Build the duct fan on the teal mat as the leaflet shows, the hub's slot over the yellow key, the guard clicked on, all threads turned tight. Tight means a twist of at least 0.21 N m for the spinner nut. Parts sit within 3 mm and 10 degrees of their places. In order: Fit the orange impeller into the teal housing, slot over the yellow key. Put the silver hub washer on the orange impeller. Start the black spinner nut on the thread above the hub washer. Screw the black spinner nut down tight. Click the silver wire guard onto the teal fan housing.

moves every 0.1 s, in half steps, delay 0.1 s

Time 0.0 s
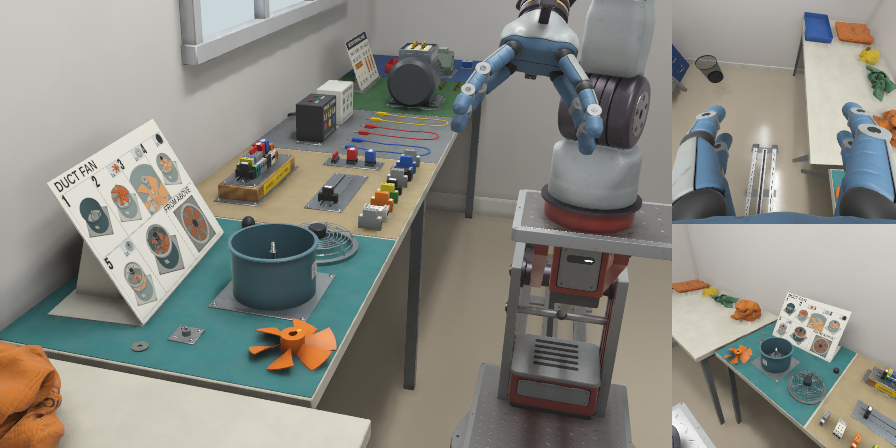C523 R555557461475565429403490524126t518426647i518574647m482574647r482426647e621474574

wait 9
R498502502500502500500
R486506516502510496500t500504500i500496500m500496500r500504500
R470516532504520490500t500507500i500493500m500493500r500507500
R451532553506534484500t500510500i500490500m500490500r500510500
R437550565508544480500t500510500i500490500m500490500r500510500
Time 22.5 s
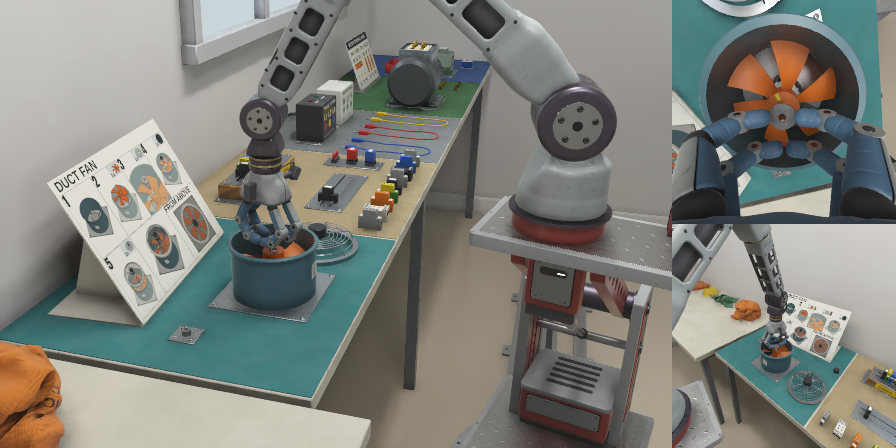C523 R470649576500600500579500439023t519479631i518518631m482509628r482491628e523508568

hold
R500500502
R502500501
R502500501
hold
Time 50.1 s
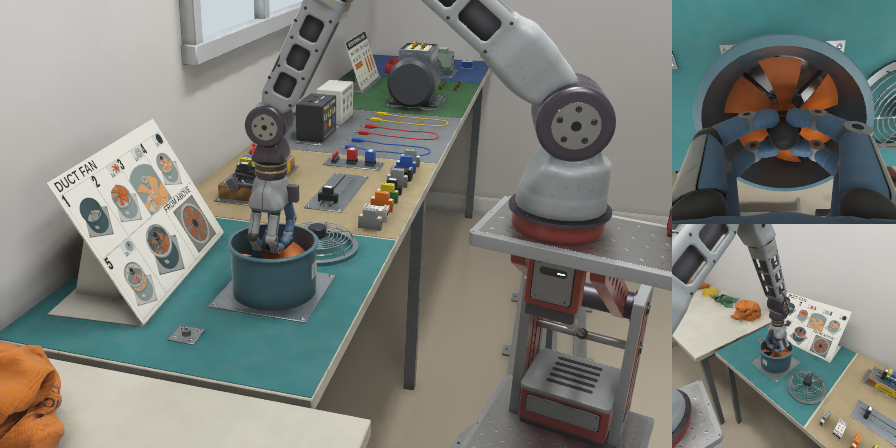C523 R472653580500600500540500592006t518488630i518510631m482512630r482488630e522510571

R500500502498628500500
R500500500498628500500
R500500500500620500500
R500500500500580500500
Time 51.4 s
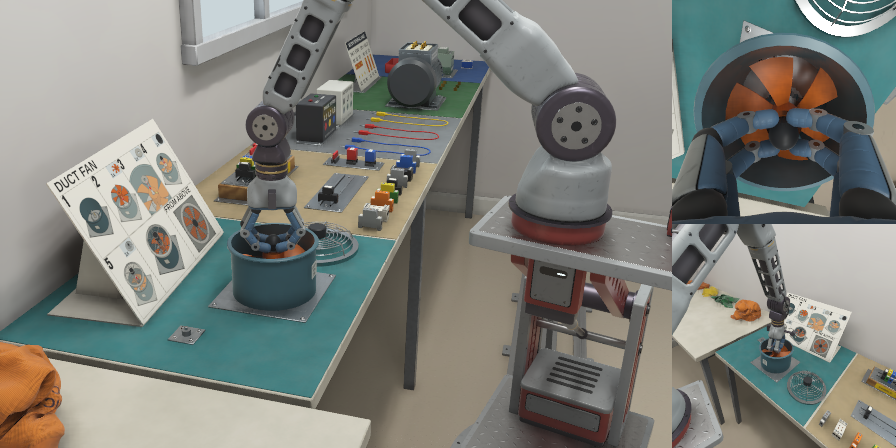C523 R472653580500600500600500509007t518488630i518511631m482512631r482487631e522510571

R500500500500472500500t500498500i500501500m500502500r500499500
R500500500500450500500t500495500i500504499m500505500r500496499
R500500500502416500500t500497500i500504499m500504500
R500500500502388500500m500502500
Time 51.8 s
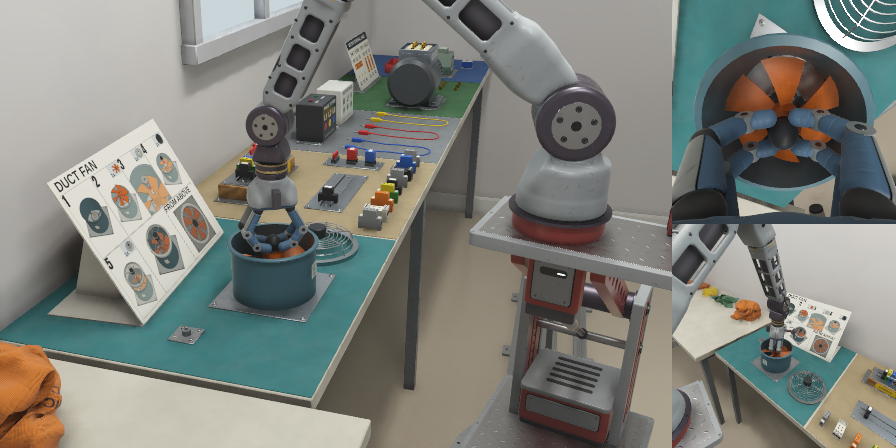C523 R472653580500600500595500531012t518485630i518513631m482515631r482486631e522510571

R500500500502376500500i500503500r500499500
R500500502500374500500
R500500500500376500500i500501500
R500500500500376500500
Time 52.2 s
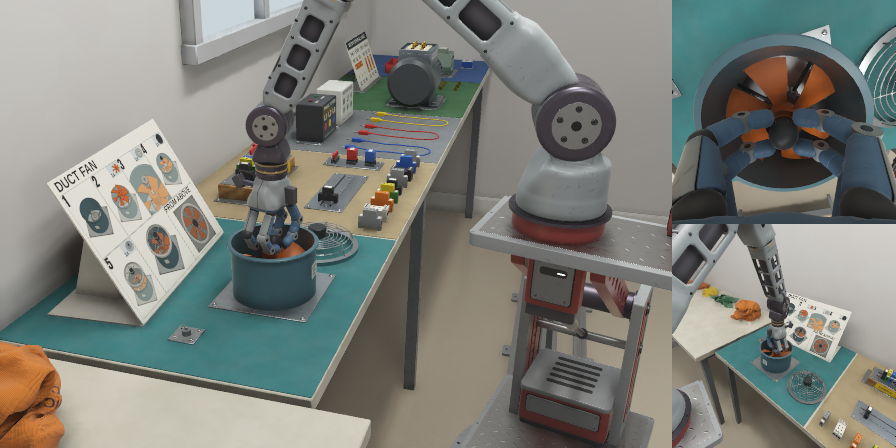C523 R472653580500600500543500590018t518483630i518517630m482517631r482483630e522510571

R500500500502374500500
R500500500502374500500
R500500500502376500500
R500500500500376500500
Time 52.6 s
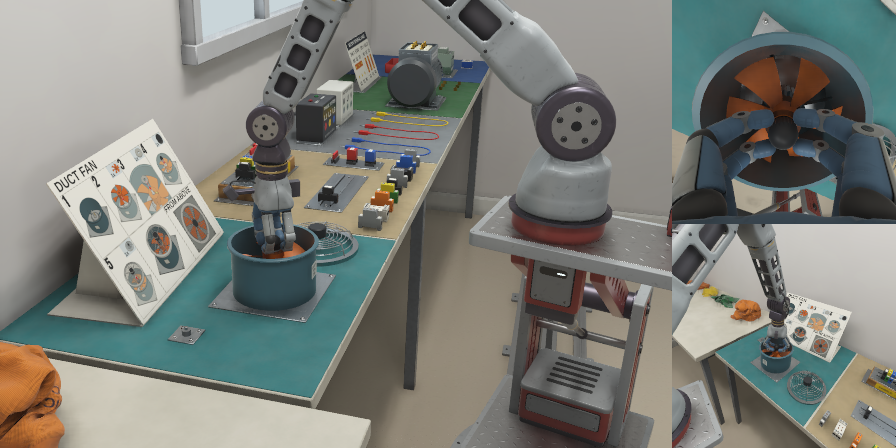C523 R472653580500600500459499591018t518483630i518517630m482517631r482483630e522510571

R500500500500376498500
R500500500500374498500
R500500500502374500500
R500500500500374500500
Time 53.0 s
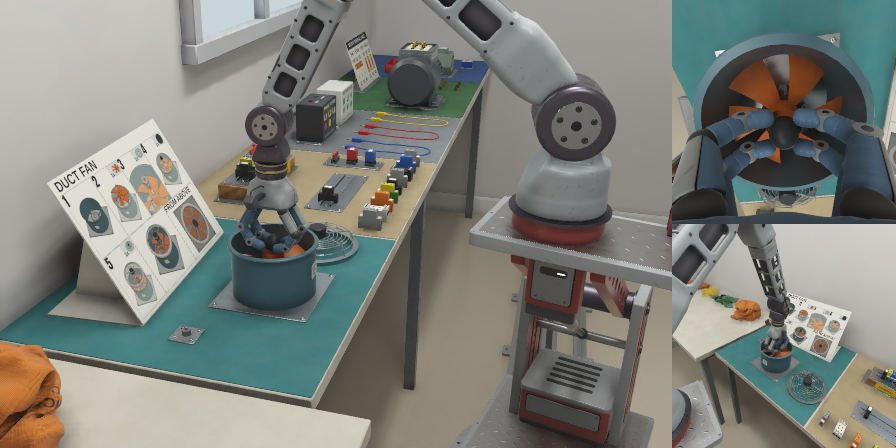C523 R472653580500600500404500529018t518483630i518517630m482517631r482483630e522510571

R500500500500376500500
R500500500500376500500
R500500500502376500500
R500500500502374500500
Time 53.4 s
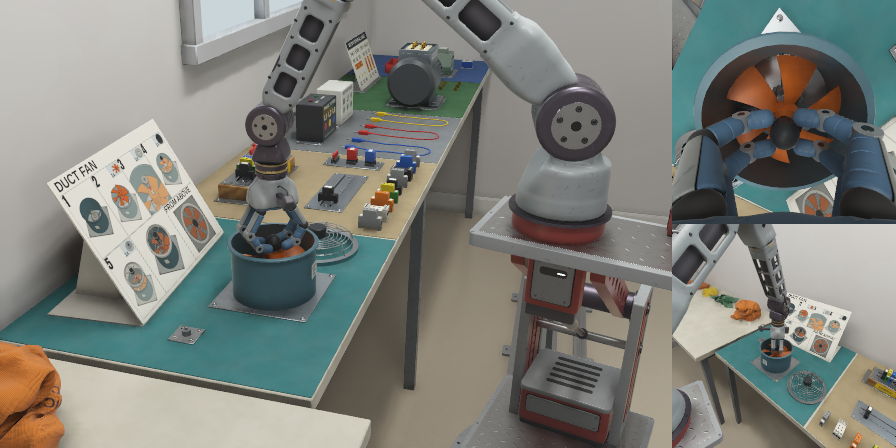C523 R472653580500600500416500446018t518483630i518517630m482517631r482483630e522510571

R500500500500374500500
R500500500500374500500
R500500500500376500500
R500500500502376500500
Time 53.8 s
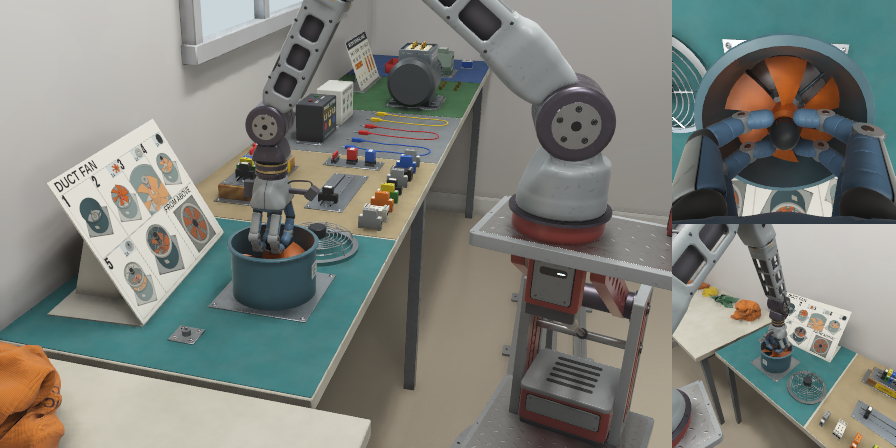C523 R472653580500600500487500401018t518483630i518517630m482517631r482483630e522510571

R500500500502376500500
R500500500502374500500
R500500500500374500500
R500500500500400500500
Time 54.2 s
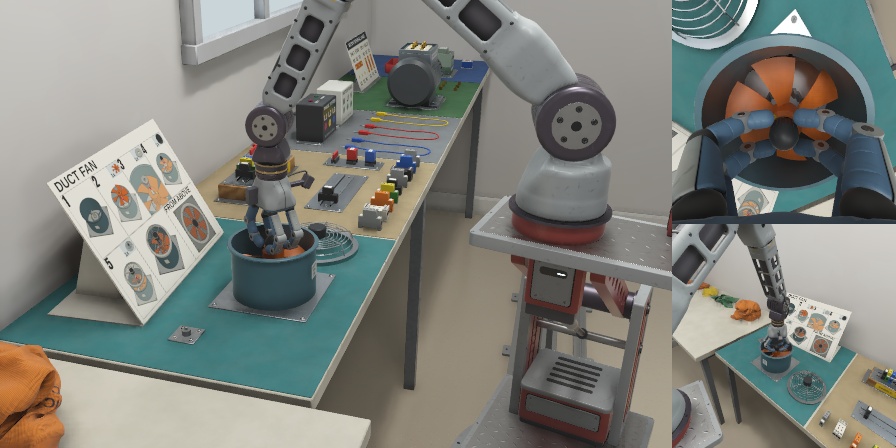C523 R472653580500600500567500426018t518483630i518517630m482517631r482483630e522510570

R500500500500448500500
R500500500500484500500
hold
hold
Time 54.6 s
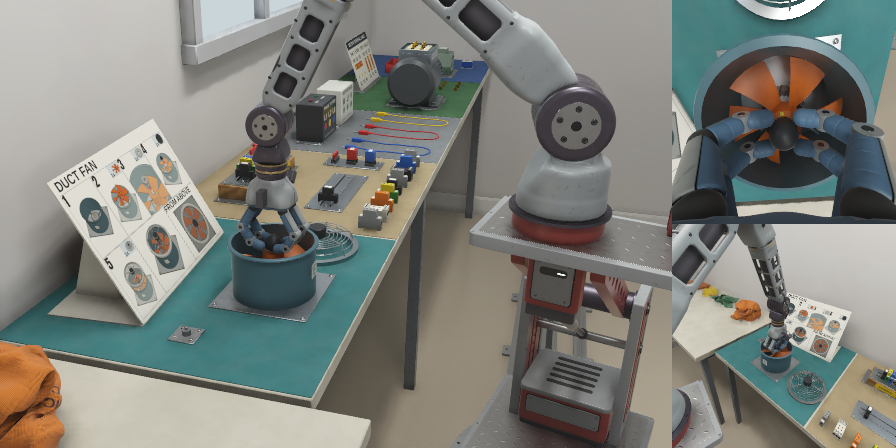C523 R472653580500600500593500463018t518483630i518517630m482517631r482483630e522510571

R500500500500508500500t500502500i500499500m500498500r500501500
R500500500500514500500t500505500i500495500m500495500r500505500
R500500500500518500500
R500500500500526500500t500504500i500495500m500495500r500505500
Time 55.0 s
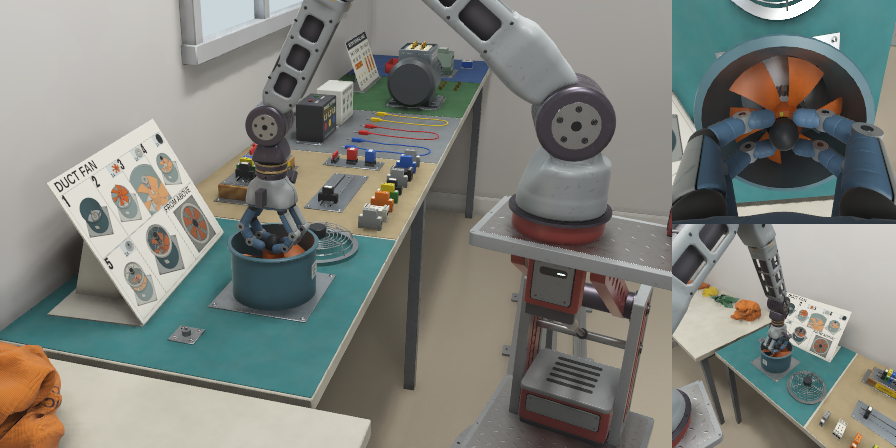C523 R472653580500600500591500458015t518485630i518516630m482515631r482484630e522510571

R500500500500562500500t500503500i500496500r500499500
R500500500500600500500t500500499i500497498m500496498r500503498
R500500500500622500500t500503497i500493495m500491494r500508495
R500500500498628500500t500507495i500489492m500486491r500514492
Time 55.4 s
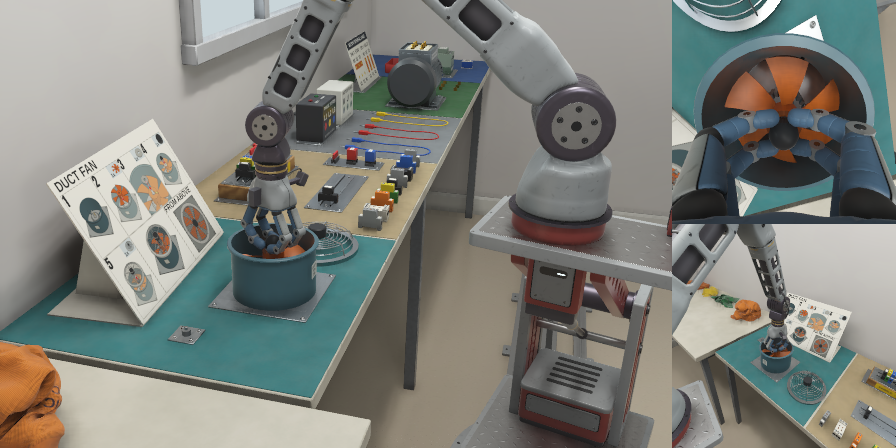C523 R472653580500600500567500426008t518488631i518512630m482513631r482486630e522510571

R500500500498628500500t500508495i500488493m500485491r500514492
R500500502500628500500i500488492
R500498502500628500500r500514492
R500498502500628500500
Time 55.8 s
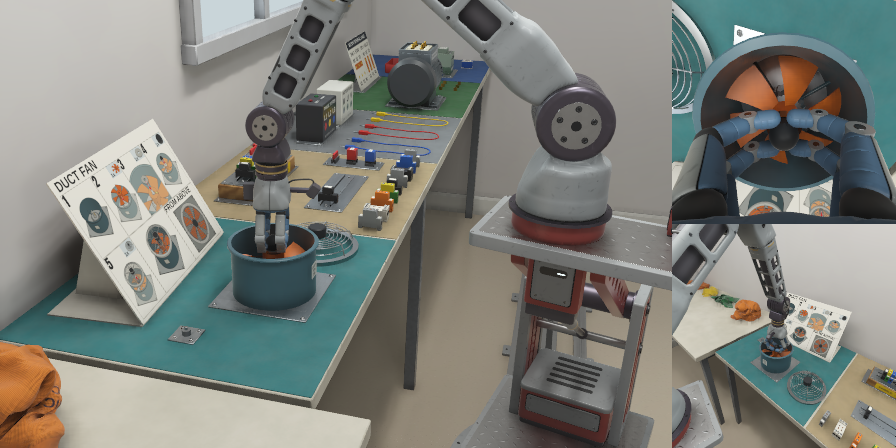C523 R472653580500600500486500401005t518489629i518511629m482512630r482487630e521510571

R500500502498628500500
R500500500498628500500
R500500502498628500500
R500500502500628500500
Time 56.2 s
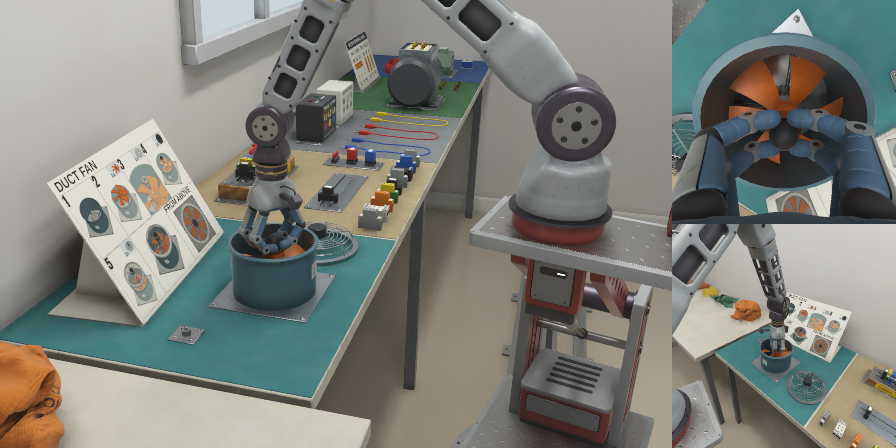C523 R472653580500600500415500448005t518490629i518511629m482512630r482487630e521510571

R500500502498628500500
R500498502498628500500
R500498502498628500500
R500500502498628500500
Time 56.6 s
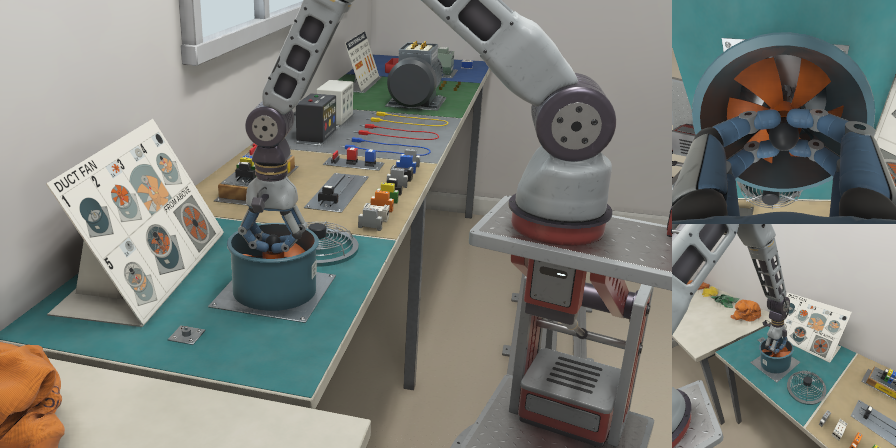C523 R472653580500600500406500533005t518490629i518511629m482512630r482487630e521510570

R500500502498626500500
R502500501498626500500
R502500501500628500500
R502500501500628502500
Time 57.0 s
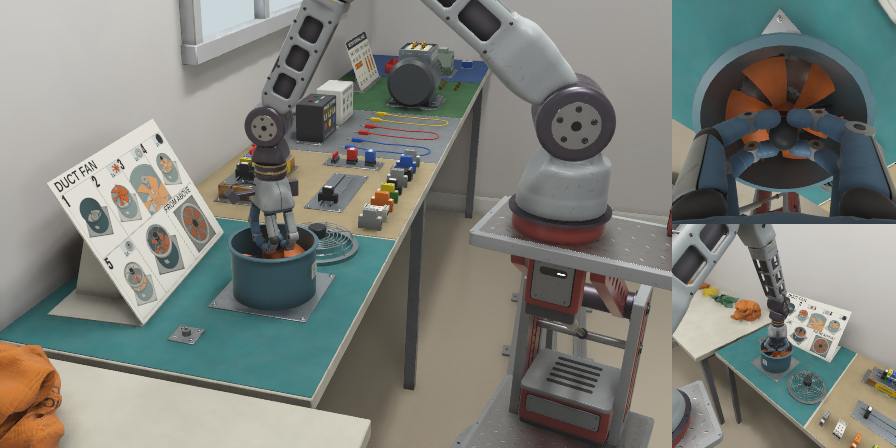C523 R472653580500600500465500594005t518490629i518511629m482512630r482487630e521510571

R502500501500628502500
R502500501499628502500
R502500500498628500500
R500500500500628500500
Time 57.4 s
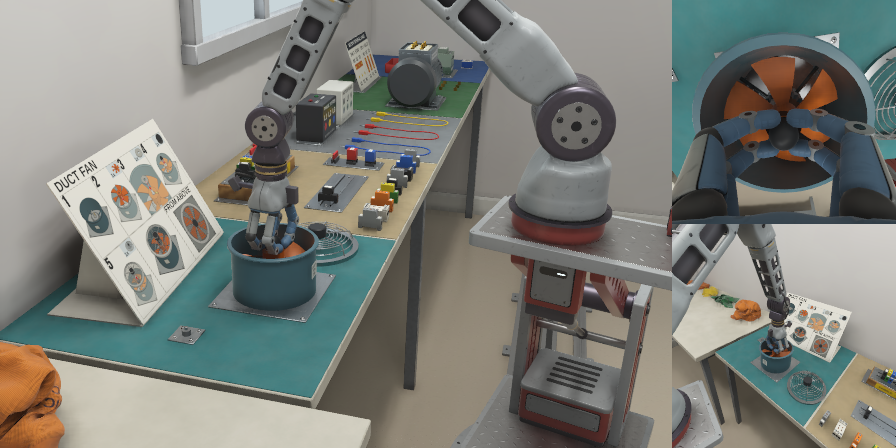C523 R472653580500600500550500587005t518490629i518511630m482512630r482487630e521510571

R500500500500628500500
R500500500500620502500
R500500500500580502500
hold
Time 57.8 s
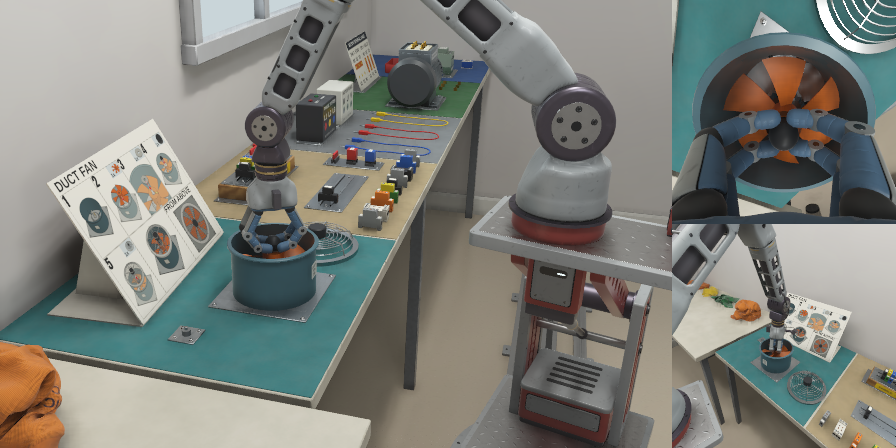C523 R472653580500600500598500518005t518490629i518511629m482512630r482487630e521510571

R500498500500506500500t500504497i500490494m500488493r500512494
Rt500503498i500492495m500490494r500510495
hold
R500500500502496500500t500502498i500493496m500492495r500509495
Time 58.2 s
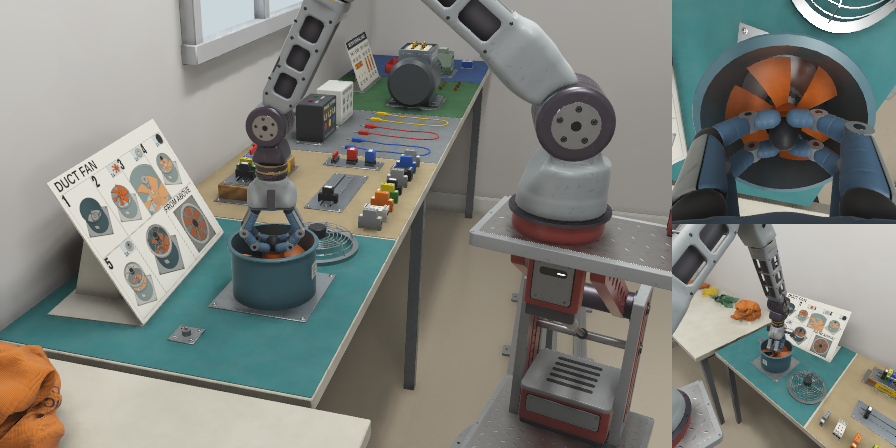C523 R472653580500600500600500503005t518490629i518511630m482512630r482487630e521510571

R500500500502490500500t500499500i500498499m500497498r500504498
R500498500500484500500t500495501i500504500m500503500r500498500
R500498500500480500500t500494502i500506501m500505501r500496501
R500500500500476500500t500494502i500507501m500506501r500495501
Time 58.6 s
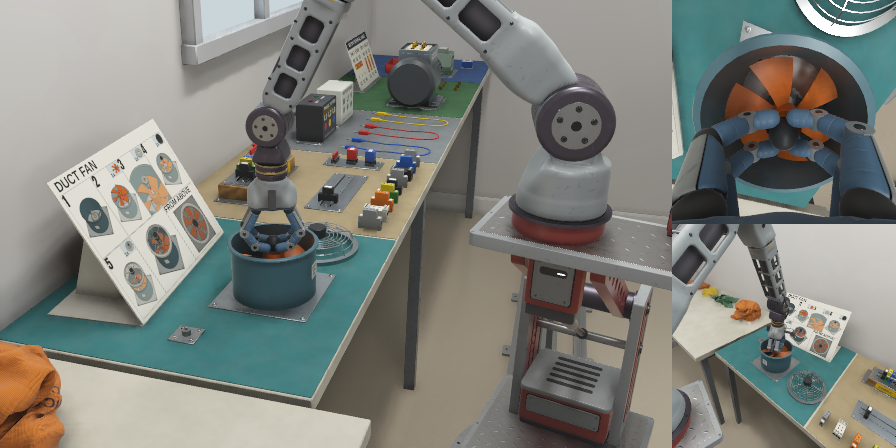C523 R472653580500600500600500509007t519488629i518511630m482512630r482487630e521510571

R500500500500472500500t500497501m500505500
R500500500500450500500i500502500m500502500r500498500
R500500500502416500500
R500500500502388500500r500501500
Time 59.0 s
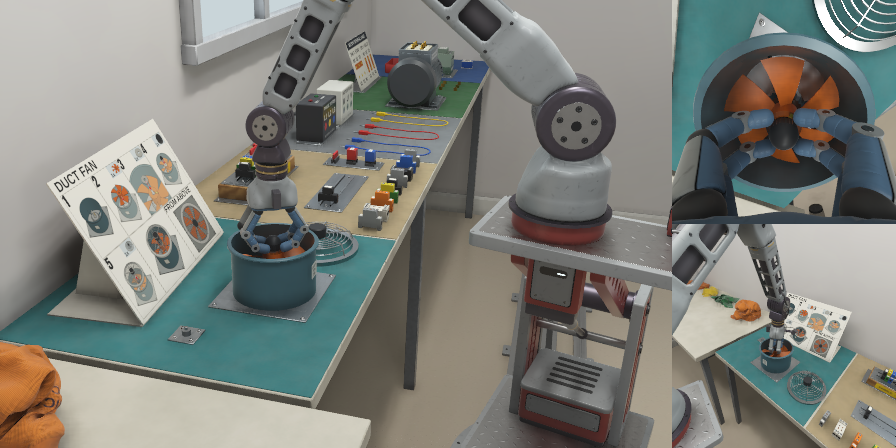C523 R472653580500600500595500531019t519483631i518518631m482518631r482483631e522510571

R500500500500378500500
R500500502500376500500
R500500500500374500500
R500500500502374500500
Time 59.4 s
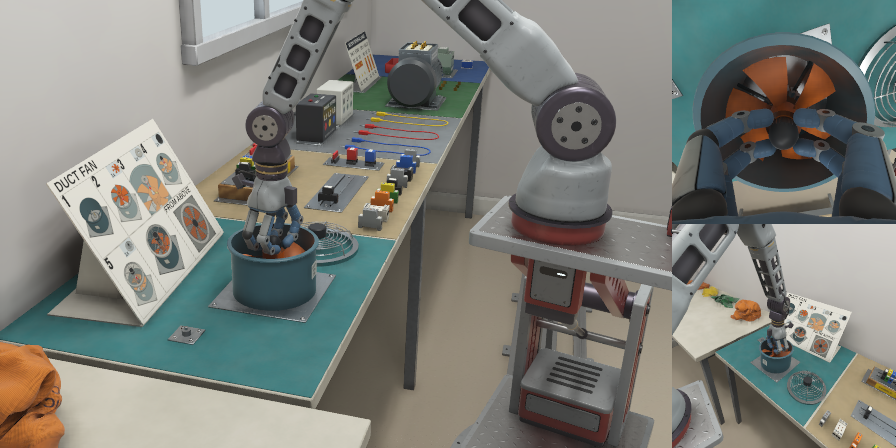C523 R472653580500600500544500590019t519483631i518517630m482517631r482483631e521510571

R500500500502374500500
R500500500500376500500
R500500500500376500500
R500500500500376500500
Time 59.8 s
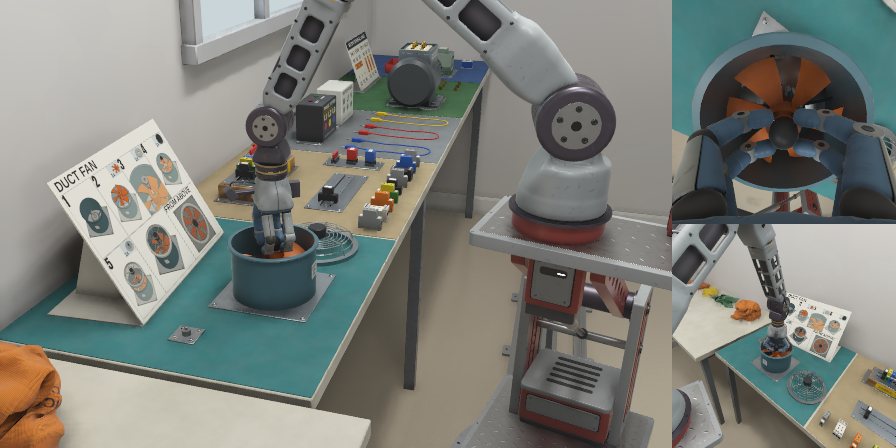C523 R472653580500600500460500591019t519483631i518517630m482517631r482483631e521510571

R500500500502374500500
R500500500502374500500
R500500500502376500500
R500500500500376500500
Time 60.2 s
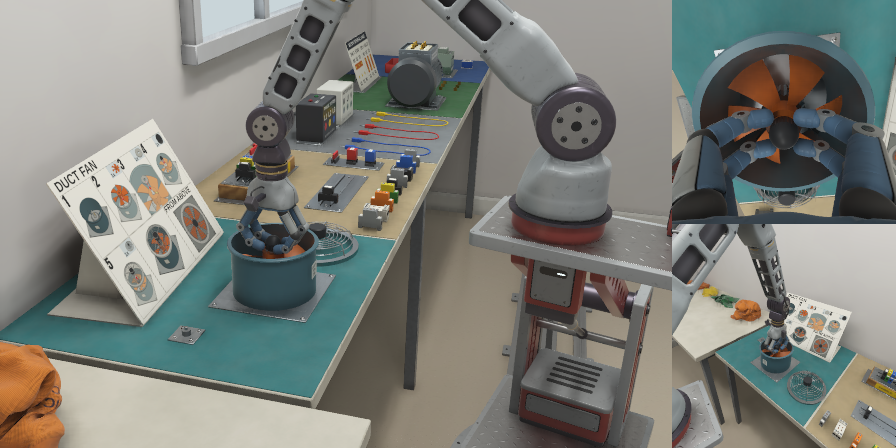C523 R472653580500600500404500528019t519483631i518517630m482517631r482483631e521510571

R500500500500374500500
R500500500502374500500
R500500500502376500500
R500500500501376498500
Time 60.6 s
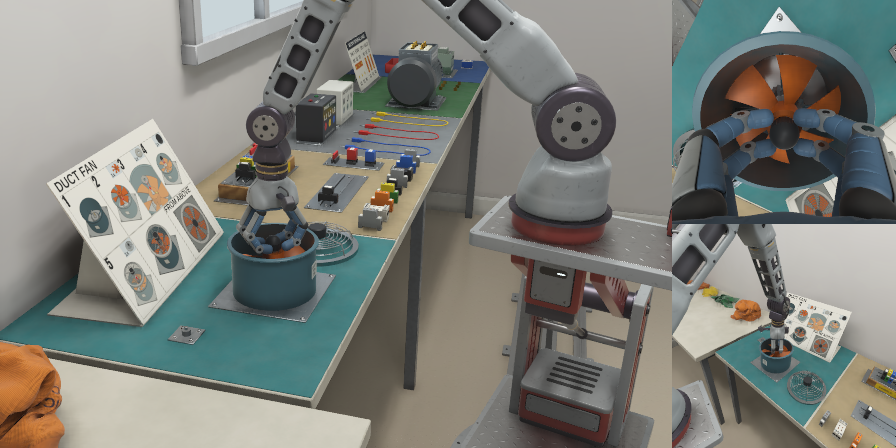C523 R472653580499600500416500446019t519483631i518517630m482517631r482483631e522510571

R500500500500376498500
R500500500500374500500
R500500500500374500500
R500500500502374500500
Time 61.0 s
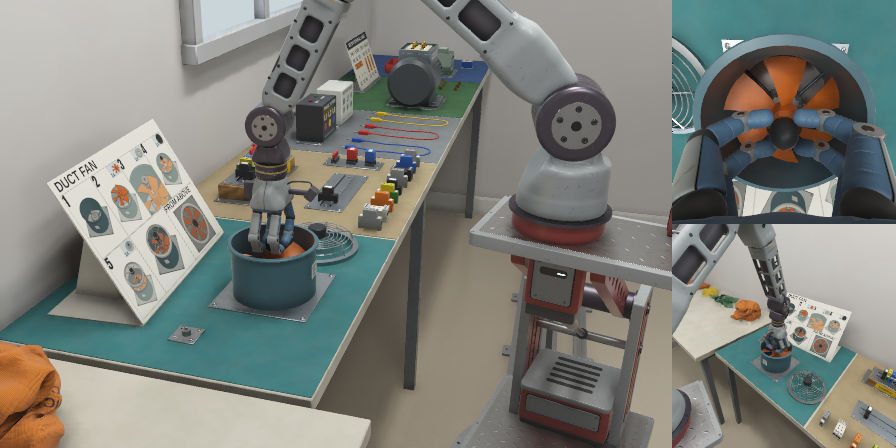C523 R472653580500600500487500401019t519483631i518517630m482517631r482483631e521510571

R500500500502376500500
R500500500500376500500
R500500500500376500500
R500500500500400500500
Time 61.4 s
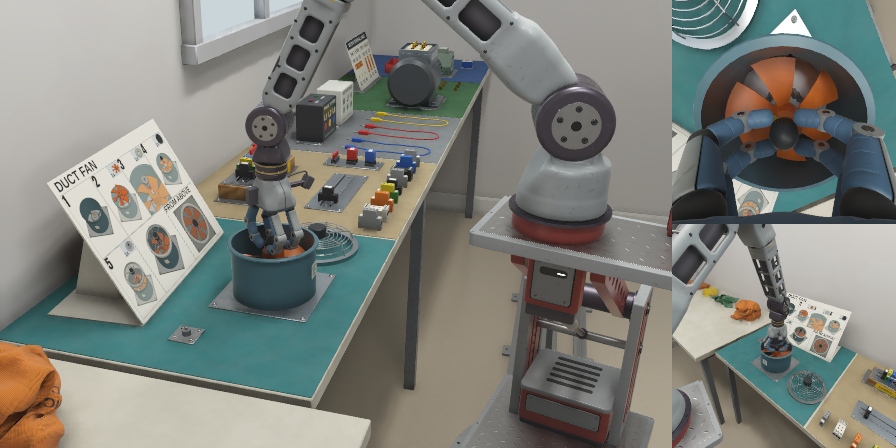C523 R472653580500600500567500425019t519483631i518517630m482517631r482483631e521510571

R500500500500446500500
hold
hold
hold
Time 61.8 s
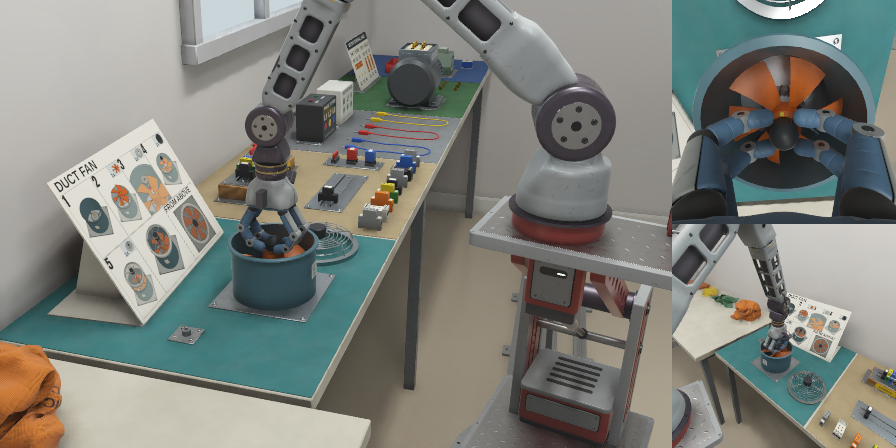C523 R472653580500600500593500462019t519483631i518517630m482517631r482483631e521510571

R500500500500508502500t500504500i500497500m500496500r500503500
R500500500500514502500t500505500i500495500m500495500r500505500
R500500500500518500500t500505500m500495500r500505500
R500500500500526498500t500504500i500495500m500495500r500505500
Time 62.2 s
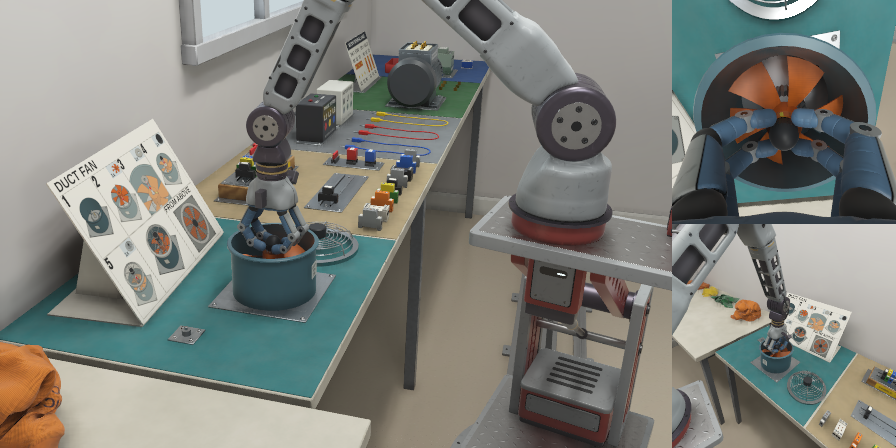C523 R472653580499600500590501457012t519486631i518514630m482514631r482486631e522510571

R500500500500556500500t500499499i500499499m500498499r500502499
R500500500500590500500t500501498i500496498m500494497r500505497
R500500500500610500500t500503497i500493496m500492495r500508495
R500500502498616500500t500506496i500491494m500490493r500510493
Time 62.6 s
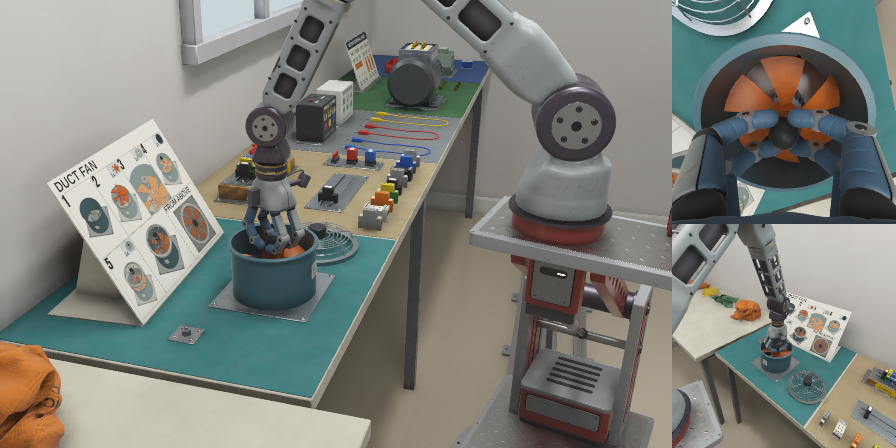C523 R472653580500600500562500422008t519487630i518512630m482512630r482489630e521510571

R500500502498616500500i500490494m500489493r500512493
R500500502500616500500t500506496i500488493m500487492r500513492
R500498502500616500500r500514491
R500498502500616500500t500506496
